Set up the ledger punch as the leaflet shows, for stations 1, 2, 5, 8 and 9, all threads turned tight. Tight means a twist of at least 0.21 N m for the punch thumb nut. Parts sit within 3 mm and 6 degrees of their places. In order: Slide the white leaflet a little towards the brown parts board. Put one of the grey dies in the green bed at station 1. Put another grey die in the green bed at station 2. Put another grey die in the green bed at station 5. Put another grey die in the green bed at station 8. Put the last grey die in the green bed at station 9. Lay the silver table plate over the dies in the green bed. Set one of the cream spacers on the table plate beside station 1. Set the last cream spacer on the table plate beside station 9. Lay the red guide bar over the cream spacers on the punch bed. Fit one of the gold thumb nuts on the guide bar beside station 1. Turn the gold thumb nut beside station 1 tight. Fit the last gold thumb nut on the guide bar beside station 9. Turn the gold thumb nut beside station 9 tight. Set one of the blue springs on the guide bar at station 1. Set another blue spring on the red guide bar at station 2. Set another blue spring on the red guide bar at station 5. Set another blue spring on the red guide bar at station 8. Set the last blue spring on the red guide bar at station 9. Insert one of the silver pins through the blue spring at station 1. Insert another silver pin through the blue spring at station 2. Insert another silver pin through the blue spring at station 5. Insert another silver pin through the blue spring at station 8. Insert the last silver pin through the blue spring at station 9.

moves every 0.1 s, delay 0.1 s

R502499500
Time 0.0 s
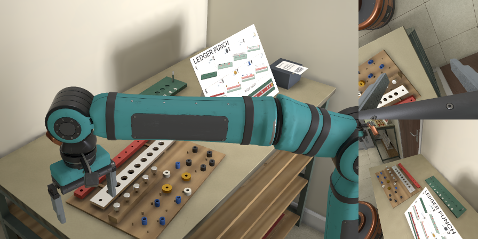C533 R455661414500600500423500436110

R501499500 B502497501
B506489505
B513478511
B520466517
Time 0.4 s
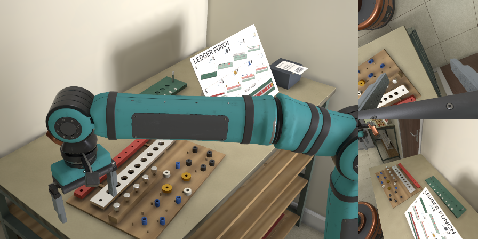C533 R455661415500600500424500435110

B526457521
B530449525
B534444527
B536440529
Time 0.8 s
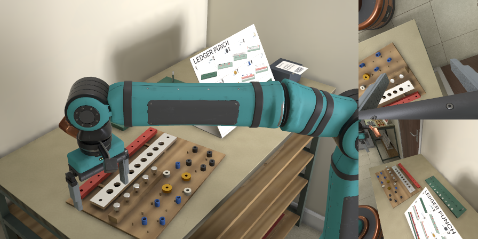C533 R462661425500600500428500431110

B537440529
B535442529
B533446526
B528452523
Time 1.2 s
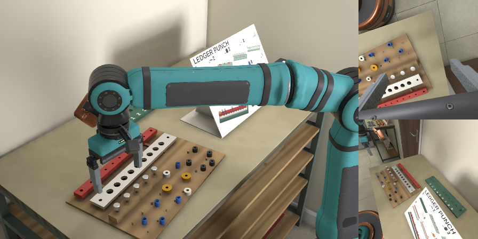C533 R469661439500600500433500425110

B523461519
B517471514
B510482509
hold
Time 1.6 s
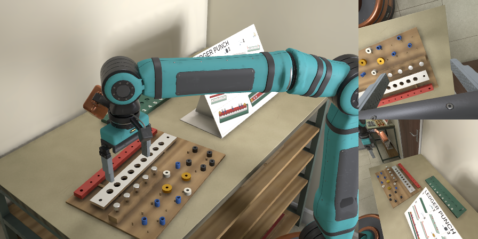C533 R473661448500600500437500422110

hold
hold
hold
hold
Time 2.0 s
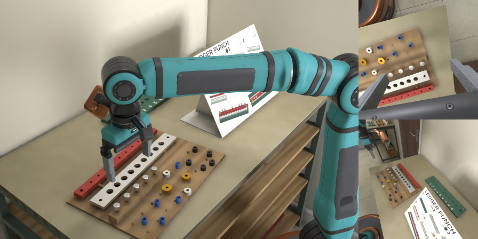C533 R473661447500600500437500422110

hold
hold
R506496511500500500460
R510493524500501500460
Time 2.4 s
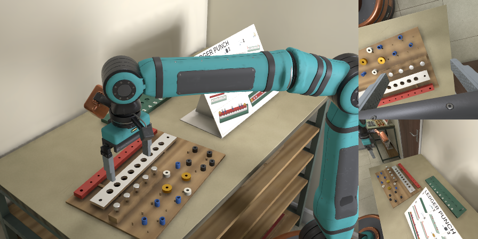C533 R474661448500600500437500422109

R518487543500504500460
R523484557500508501460
R527481567500513501476
R529481572500516500500
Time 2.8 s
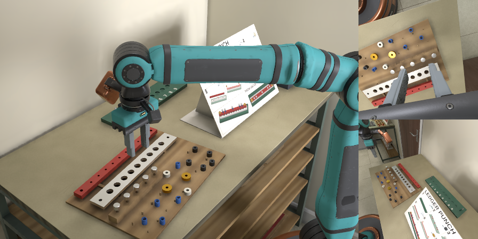C533 R479657463500600500433500426034

R529481573500518500500
R529482574501520500500
R529481574501522500500
R530482574501523499500
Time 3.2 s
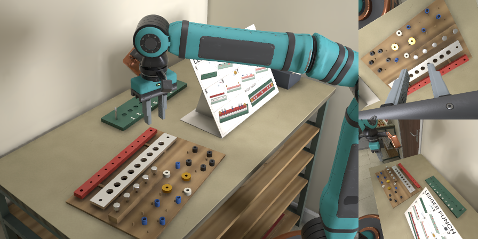C533 R488651488499600499418499442034

R529482574501524499500
R530483574501525499500
R529483574502526500500
R529483574502526500500
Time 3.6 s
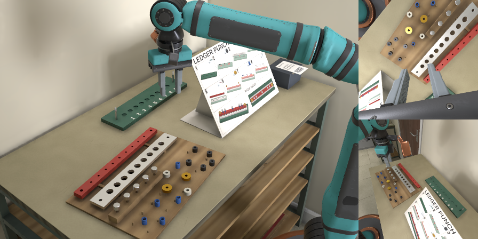C533 R498646513500600499405499468034

R529483575501527500500
R529484575501527499500
R529485575501527499500
R529486575501526499500
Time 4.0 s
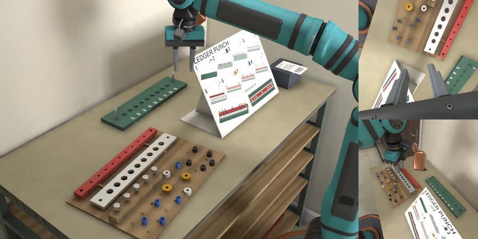C533 R508640539499600499400499500034

R530486575501525499500
R530487575501525499500
R529488575501524499500
R529489575501523499500
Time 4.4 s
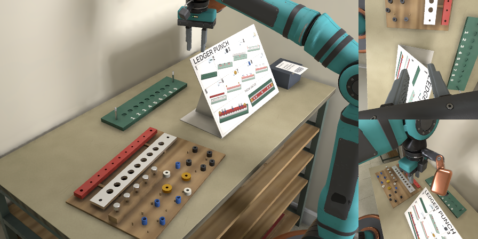C533 R517636565500600499404500529034

R529490575501521499500
R529492575501520499500
R529495575501518500500
R528499572501515500500
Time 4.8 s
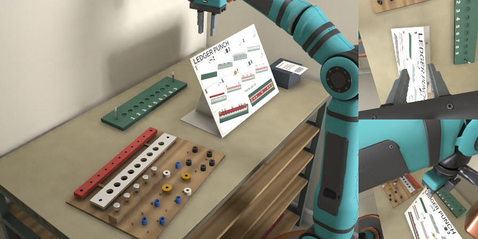C533 R527633590500600499415500552034

R525504564501510500500
R521510553
R514514536501502499500
R509515521501501498500
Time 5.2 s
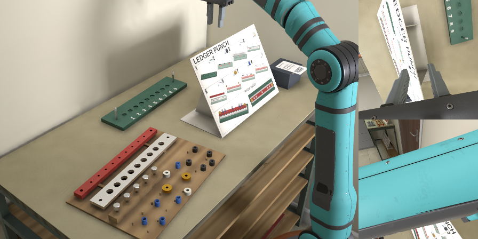C533 R535635612499600499421500562034

R505514508502499492500
R505512502503497484500
R505511500504495477500
R506511500505494473500
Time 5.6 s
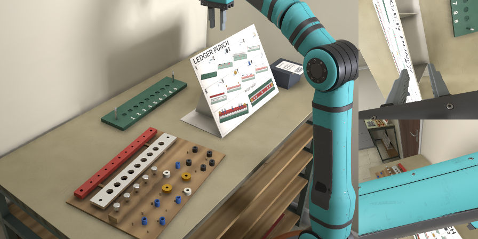C533 R538640616510599502421507561034

R507511501505494471500
R507511500505494471500
R507511500505494471500
R506510500505494471500
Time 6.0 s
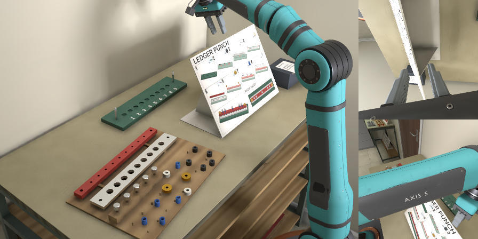C533 R540644617542590509423530556034

R505508500504495475500
R503506500503497481500
R503503500502498489500
R502500499
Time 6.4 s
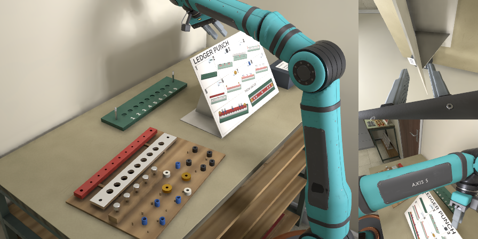C533 R541647617565574516431548554034

hold
hold
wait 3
R501498498
R502498498
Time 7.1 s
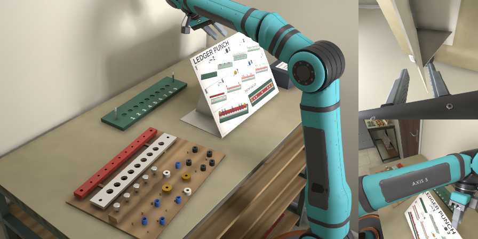C533 R541647617567573517432550554034

hold
hold
hold
R506505500
R512511501500501500500
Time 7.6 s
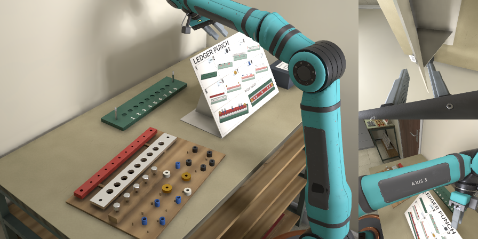C533 R542647617567573517432550554034

R517516502
R517516502
R514513502
R510509501
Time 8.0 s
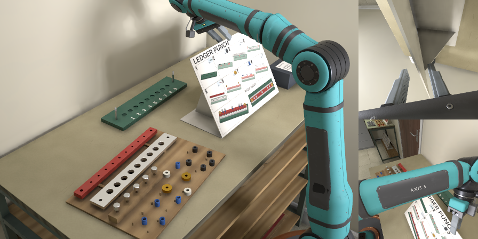C533 R546652618567573516432550554034

R506504500
hold
hold
R500499499500500500466
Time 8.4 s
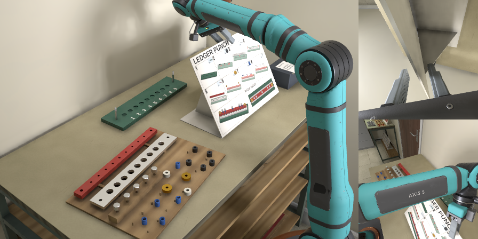C533 R549655618567573516432550554034

R500499499
hold
hold
hold
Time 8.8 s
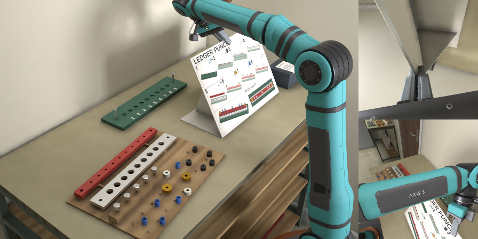C533 R549655619567573516432550554003

R501498498500499500500
R501498497500498500500
R502498494500496500500
R502498492500494500500
R502498490500491500500
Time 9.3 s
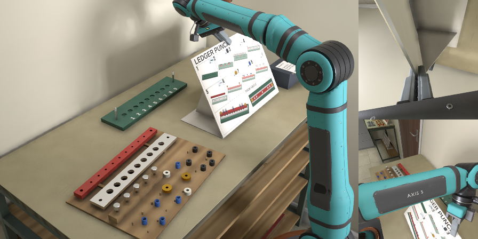C533 R549655618566573517431550553003

R503498489500490500500
R504498487500489500500
R504498486500488500500
R504499485500488500500
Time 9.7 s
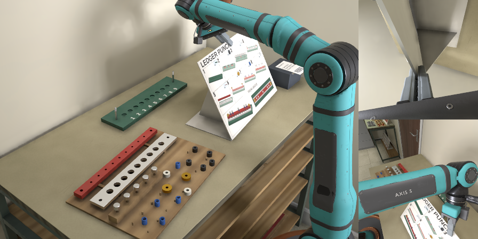C533 R550655615564573525426550545003

R504499485500489500500
R505498487500490500500
R504498489500492500500
R504498492500494500500
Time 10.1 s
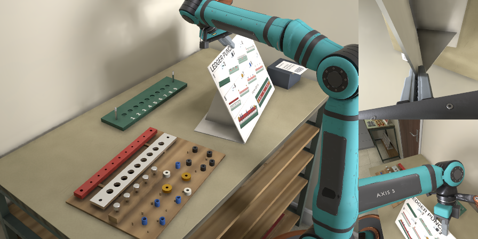C533 R551655610560573533421550534003

R502498494500496500500
hold
hold
hold
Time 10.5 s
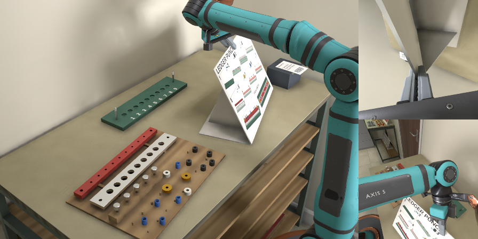C533 R552655608558573537419550530003

hold
R501499499500500500531
hold
hold
hold
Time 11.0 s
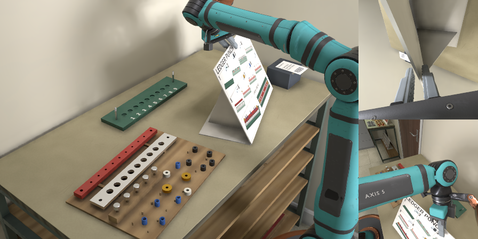C533 R552655608558573537418550530026

hold
hold
R499496497
R496492495
R491486492
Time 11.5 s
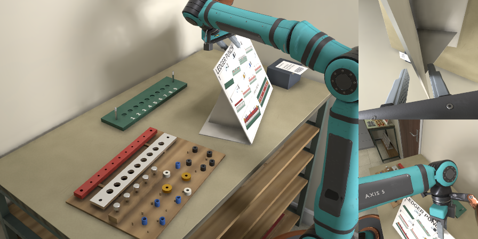C533 R552654608558573537418550530034

R486481490
R484478489
R483477488
R483472488498500503500
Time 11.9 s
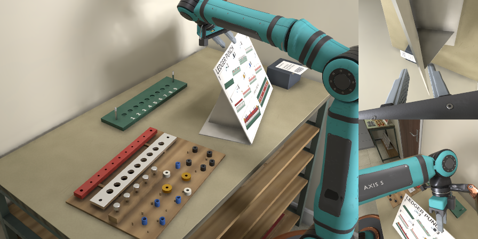C533 R547648605558573537418550530034

R484464489495502509500
R486459489492503515496
R490460489490504518500
R491463480488500517500
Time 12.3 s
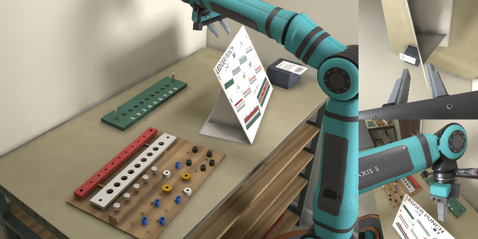C533 R541637601550581531414542529030

R487463465486495516500
R481470446484487515500
R476485431483482514500
R474505424482477514500
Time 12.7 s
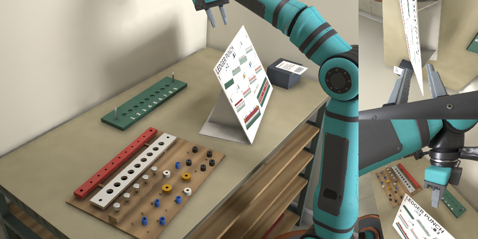C533 R536625588531593519405529516030

R473523424483473514500
R474536428484470516500
R475546433486468517500
R478554439488467514500
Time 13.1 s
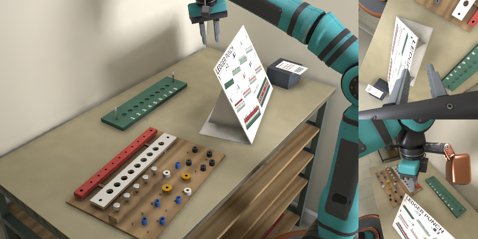C533 R527633563511599507403513480030

R482561446492465509500
R485566453496464504500
R488571460499463502500
R490574467500464501500
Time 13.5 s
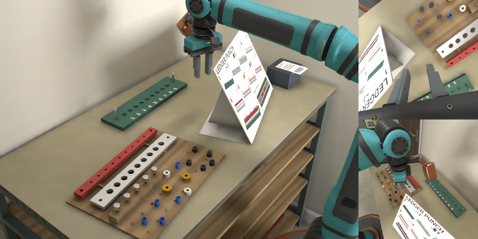C533 R521654545501600500419501441030

R493577472500466501500
R494578478500469501500
R496579482499472501500
R498575488500478500500
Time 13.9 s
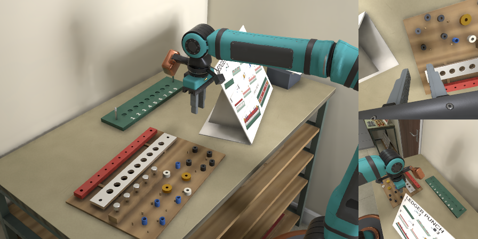C533 R517680536500600500449500414030

R499567492500484500500
R500552495500491500500
R501537498
R501522499500499501500
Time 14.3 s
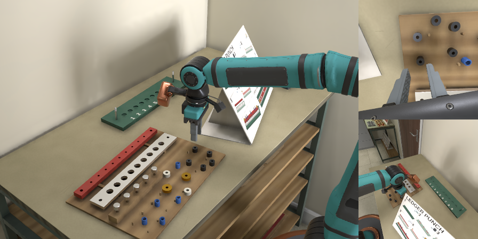C533 R517702533501600500466500406030

hold
R501503499
hold
hold
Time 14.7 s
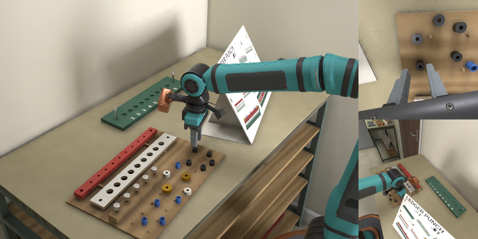C533 R517707533500600500466500406030

hold
R501496500500493500500
R501494500500486500500
R501493500500477500500
R501494500500473500500
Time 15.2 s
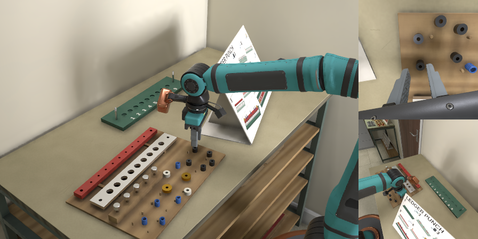C533 R517706533500600500472500404030

R500496500500473500500
R500498500500475500500
R500501499500475500500
R501503499500474500500
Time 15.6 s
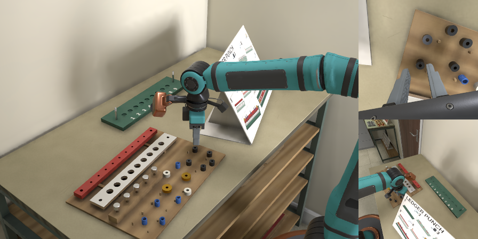C533 R517705533500600500503500400030

R501504499500477500500
R501504500499483500500
R501503500499491500500
hold
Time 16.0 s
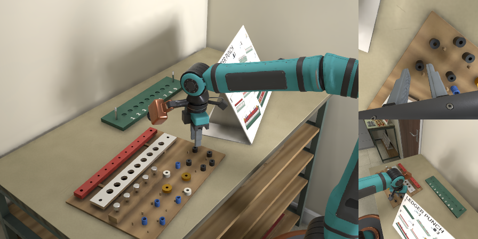C533 R517706533500600500531500405030

R501499500500499500500
hold
hold
R500500497
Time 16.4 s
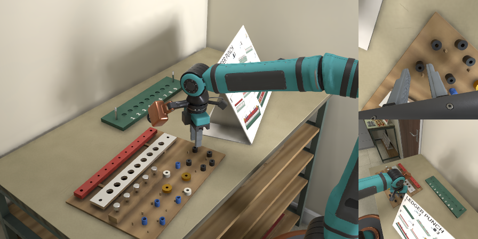C533 R517707533500600500534499406030

R499502496
R499506496
R500509498
R501511499
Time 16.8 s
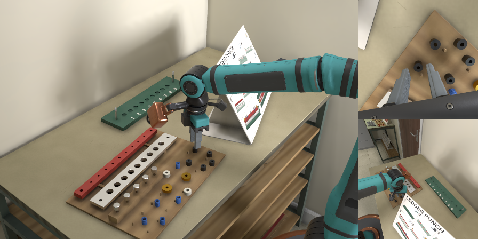C533 R516708532500600500534499406030

R501511500
R501510500
R500507500
R500504499
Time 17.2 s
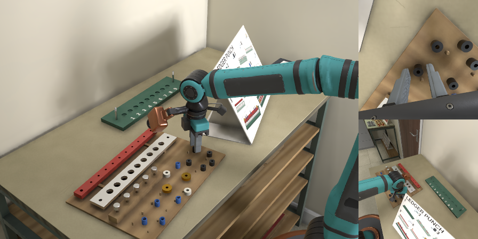C533 R516712532500600500534499406030

R500501499500500501470
hold
R501499500
hold
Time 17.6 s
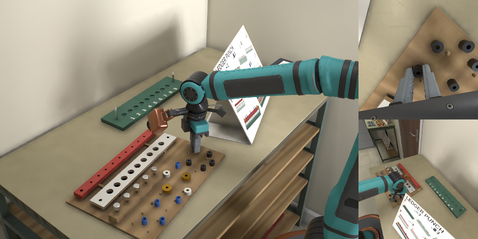C533 R516713532500600499534500406017

R501498500
R501492500
R501482500
R500464502500499500500
R499448506500498500500
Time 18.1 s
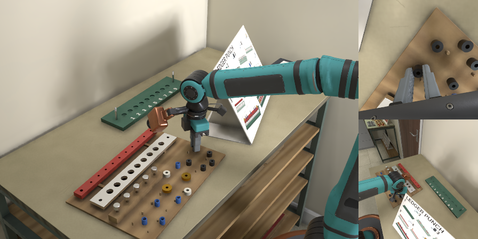C533 R516711532500600500534500406017

R497435515500496500500
R495432526500494500500
R491437540500492499500
R488445552500490499500
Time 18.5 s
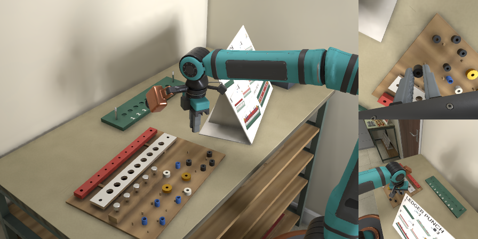C533 R515691536499600499538500408017

R486458563501489499500
R485469570501489500500
R484481575501488500500
R483490577500488500500
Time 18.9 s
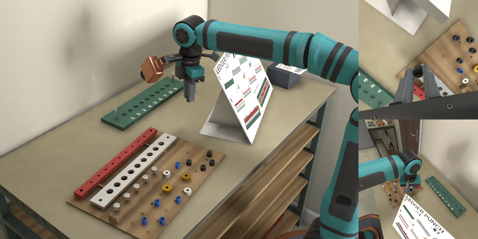C533 R510675556500600499549500413017

R482499578501487500500
R482505577501487500500
R483511576501487500500
R483516576501488500500
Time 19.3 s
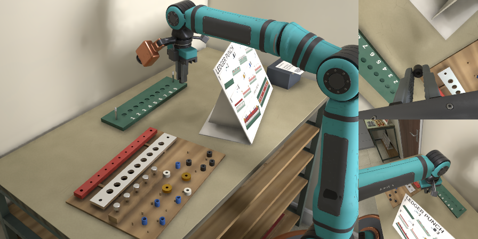C533 R504673583500600499562500421017

R483522575501488500500
R484526573501488500500
R484531570501489500500
R485535568501490500500
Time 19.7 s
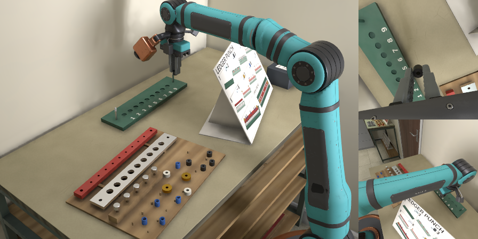C533 R498680609500600499573500431017

R486540564501491500500
R487544558500492500500
R489546545500494500500
R492543532
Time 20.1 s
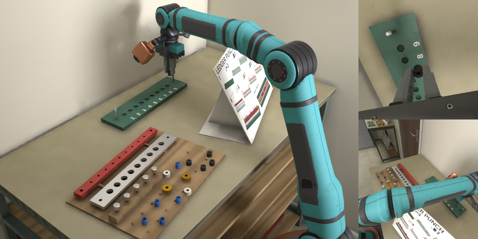C533 R493693632500600499580500440017

R496534518
R499524509
R500513502
hold
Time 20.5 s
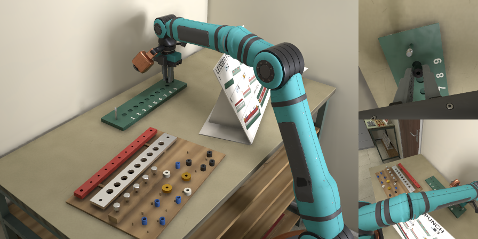C533 R490707641500600499582499442017

hold
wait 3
R499498499
hold
hold
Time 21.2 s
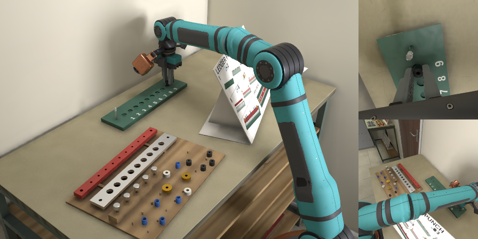C533 R490708641500600499582500442017

hold
R500501498
R499504498501500500500
R499506499
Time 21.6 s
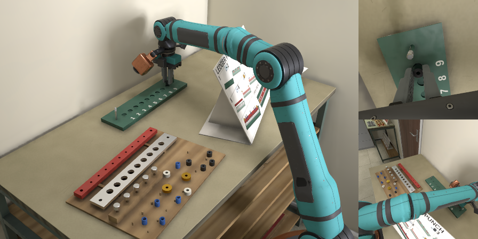C533 R490709641500600499582500442017

R500505500
R501502499
R501500497
R500499497
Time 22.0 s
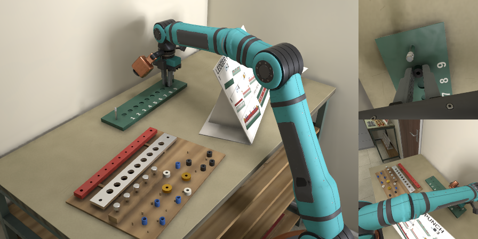C533 R490711641500600500582500442017

R499499498
R499499499
R499499500
R500500500
